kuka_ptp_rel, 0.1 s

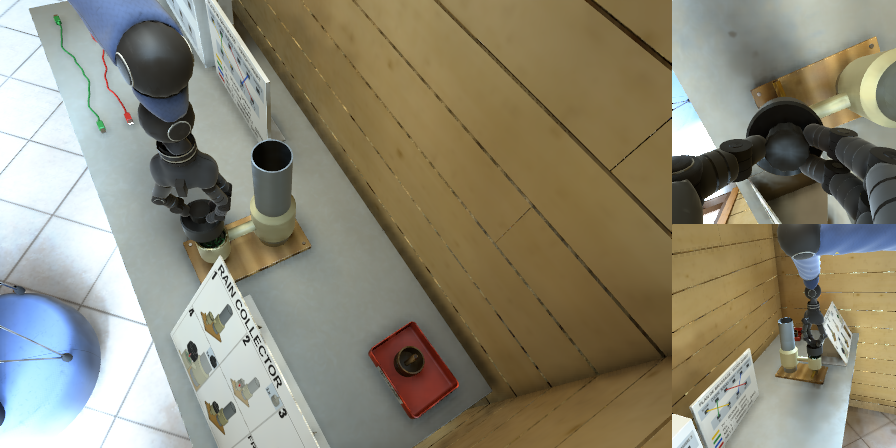R joints 95 -2 112 118 68 -6 -144, 487 -621 227, 0 0 -100, 49 -87 0, 30, tips 0 -26 176, 15 27 178, -15 26 178. Torso joints 883. Base. Camera 178 -982 971, 49 12 -87, 43 -89 12

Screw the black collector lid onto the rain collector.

PTP_REL {A1 -0.61, A2 0.25, A3 0.41, A4 -0.50, A5 -0.13, A6 -0.48, A7 0.12}
GRIP(15.4)
